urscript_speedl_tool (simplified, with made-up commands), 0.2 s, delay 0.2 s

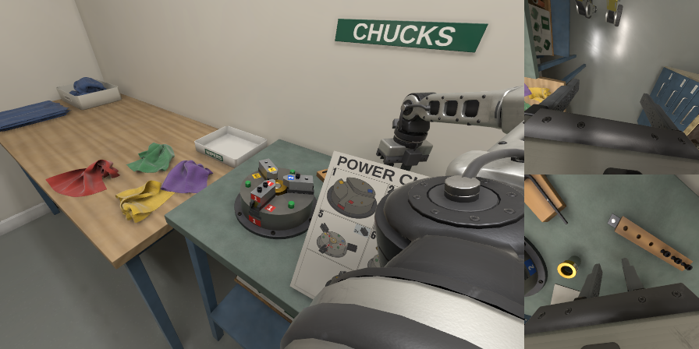R 357 400 530, 0 100 -1, 100 0 9, 36. L -366 51 -45, 0 100 0, -61 0 -80, 110. Base. Head -53 36. Camera 1359, 0 58 81, 100 0 0

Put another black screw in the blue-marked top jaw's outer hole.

right: speedl(in_tool([-0.073, 0.189, 0.048, -0.02, -0.02, -0.52]), a=5)
right: rq_move(172)
left: speedl(in_tool([0.000, 0.000, 0.000, 0.00, 0.00, 0.00]), a=5)
left: rq_move(0)
set_base([0.000, 0.000, 0.00])
set_head([0.00, 0.00])
